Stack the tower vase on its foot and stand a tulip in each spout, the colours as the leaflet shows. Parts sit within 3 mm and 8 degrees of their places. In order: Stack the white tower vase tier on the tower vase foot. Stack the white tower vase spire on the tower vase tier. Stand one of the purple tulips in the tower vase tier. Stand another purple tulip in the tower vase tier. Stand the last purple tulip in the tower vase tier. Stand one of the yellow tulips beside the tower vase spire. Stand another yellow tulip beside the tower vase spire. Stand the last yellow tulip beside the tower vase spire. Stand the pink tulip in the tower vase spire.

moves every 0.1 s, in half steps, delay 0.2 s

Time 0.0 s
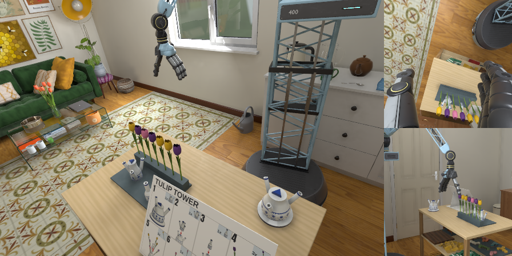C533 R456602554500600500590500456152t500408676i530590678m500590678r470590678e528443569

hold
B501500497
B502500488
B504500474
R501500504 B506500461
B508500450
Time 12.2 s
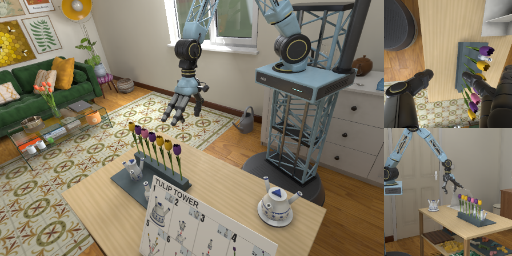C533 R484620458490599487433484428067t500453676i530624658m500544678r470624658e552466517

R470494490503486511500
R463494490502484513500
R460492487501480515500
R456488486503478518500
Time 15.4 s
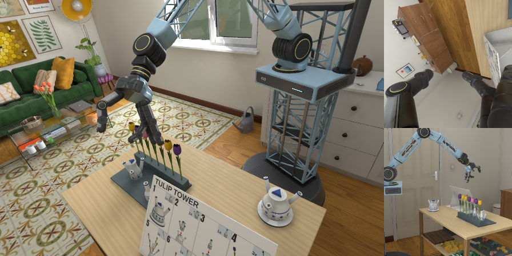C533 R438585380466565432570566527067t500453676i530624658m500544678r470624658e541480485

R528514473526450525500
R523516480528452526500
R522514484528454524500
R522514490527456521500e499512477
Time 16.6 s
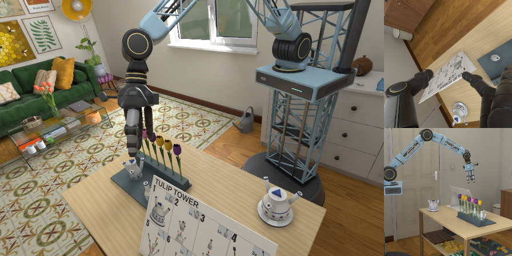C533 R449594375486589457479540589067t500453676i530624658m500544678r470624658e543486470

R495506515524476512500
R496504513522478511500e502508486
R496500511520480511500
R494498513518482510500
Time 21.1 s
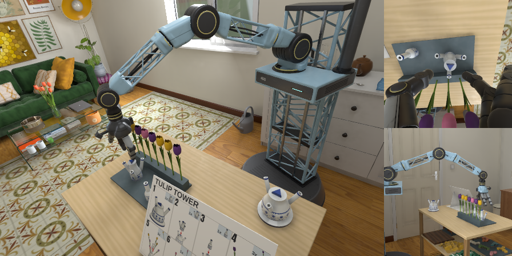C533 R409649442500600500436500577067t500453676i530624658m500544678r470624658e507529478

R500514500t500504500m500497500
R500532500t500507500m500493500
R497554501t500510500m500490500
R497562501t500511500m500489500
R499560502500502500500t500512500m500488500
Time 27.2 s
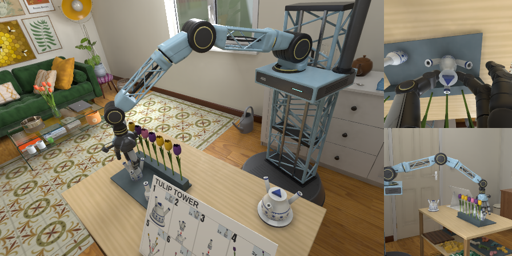C533 R409669444500600500437500578030t500473675i530595676m500526677r470600674e503541477

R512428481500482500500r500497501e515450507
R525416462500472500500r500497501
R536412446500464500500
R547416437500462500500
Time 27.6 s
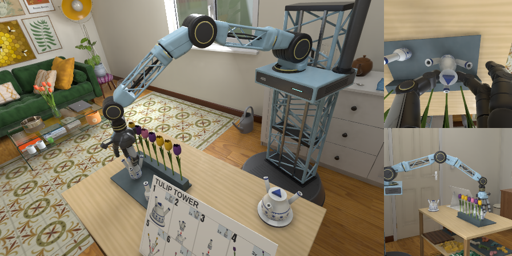C533 R410659441500600500431500572029t500473675i530595676m500526677r470596676e506532478

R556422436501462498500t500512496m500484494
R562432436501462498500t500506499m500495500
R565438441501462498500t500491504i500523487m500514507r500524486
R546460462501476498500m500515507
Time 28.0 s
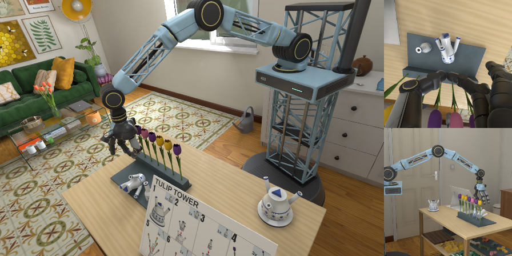C533 R420642428500600500414500550000t500486671i530595676m500506670r470595676e513518475

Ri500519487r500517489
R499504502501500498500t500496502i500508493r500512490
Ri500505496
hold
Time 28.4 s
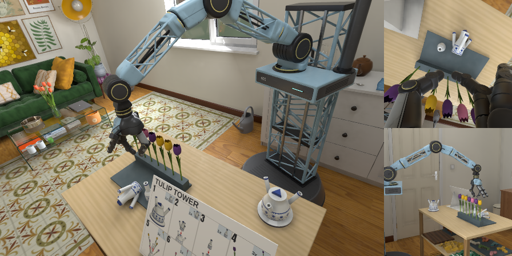C533 R428636422500600500407500538019t500478675i530616664m500520678r470617663e517513474

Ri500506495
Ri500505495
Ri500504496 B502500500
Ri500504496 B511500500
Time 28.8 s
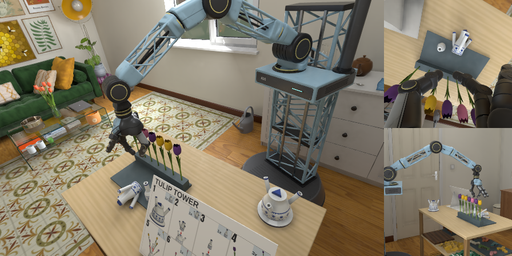C533 R428636422500600500407500538021t500476676i530621660m500521678r470624657e517513474

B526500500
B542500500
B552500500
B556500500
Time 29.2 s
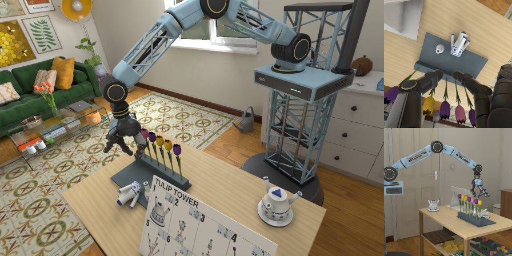C533 R422636418500600500407500538021t500476676i530621661m500521678r470624657e508513469

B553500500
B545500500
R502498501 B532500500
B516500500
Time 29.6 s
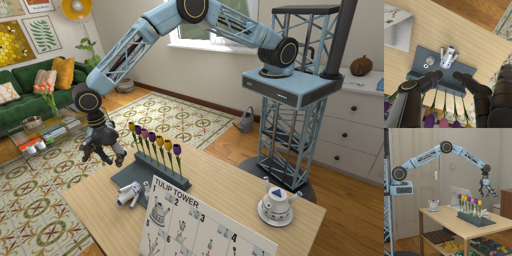C533 R402636407500600500407500538021t500476676i530621661m500521678r470624657e490514458

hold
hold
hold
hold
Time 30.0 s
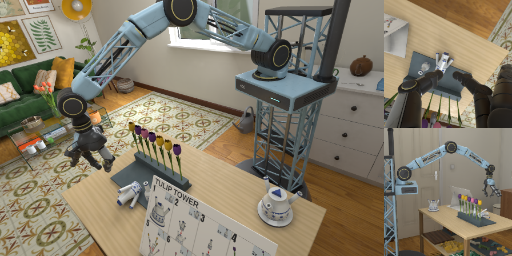C533 R398636404500600500407500538021t500476676i530621661m500521678r470624657e486513456

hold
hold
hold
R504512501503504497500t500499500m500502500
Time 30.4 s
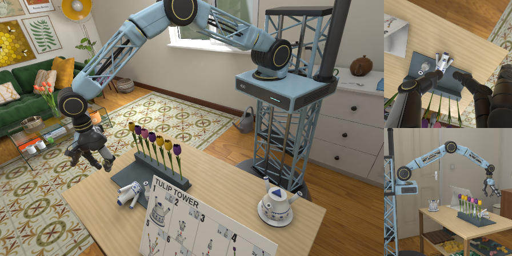C533 R397636404500600500407500538021t500476676i530621661m500521678r470624657e486513456

R508526502509508492500t500495500m500505500
R511548504516514488500t500492500m500508500
R513562504521518486500t500489500m500510500
R518570504524520485500t500488500m500511501
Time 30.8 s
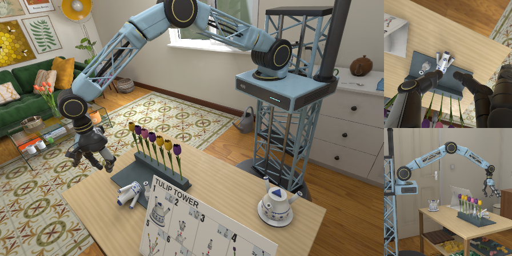C533 R398639405504600504409502541027t500474676i530621661m500524678r470624657e485519453

R518574504526522485500t500488499m500512500
R520574504526522485500t500488500m500512500
R518572508526520485500t500488500m500512500
R515562511523516488500t500488500m500511500
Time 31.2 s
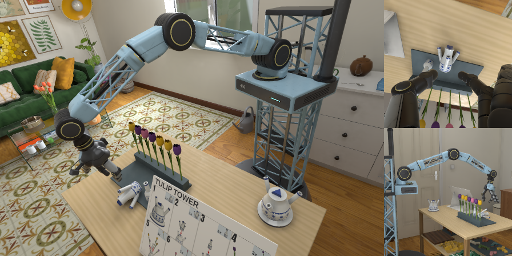C533 R402654406516597519417503556054t500461676i530621661m500538678r470624657e481539443

R513552512519512493500t500489500m500510500
R510536509511506497500m500507500
R508524507
R504512506
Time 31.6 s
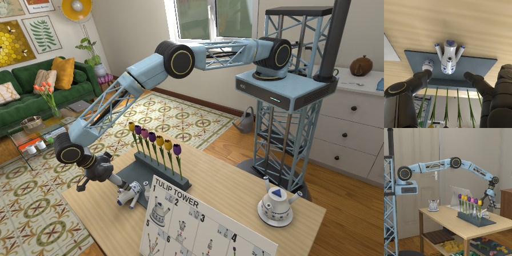C533 R405666409526592531424500565080t500448676i530621661m500551678r470624657e480555439

hold
hold
hold
hold
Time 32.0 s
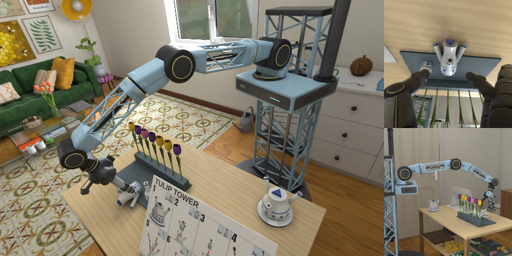C533 R406668409526591531424500565085t500445676i530621661m500553678r470624657e480555439

hold
R499500497
hold
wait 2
R504516506t500501500i500504496m500498500
